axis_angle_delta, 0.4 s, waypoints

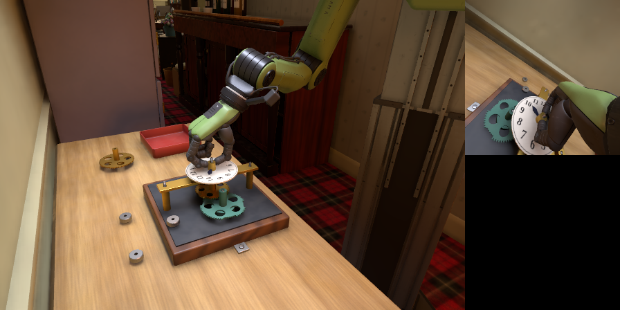R 447 -296 110, 0 0 -100, 89 -46 0, 5, tips 17 31 107, 18 59 108, 6 43 74, -10 40 66. Base. Camera 869 114 430, -69 -57 -44, -64 77 1

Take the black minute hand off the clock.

position: 0.0 0.0 0.3; gripper: 0.0; thumb: 0.1 0.4 -0.3; index: 0.1 -0.6 -0.3; middle: 0.0 0.0 -0.5; ring: 0.0 0.0 -0.5
base: 0.0 0.0 0.0
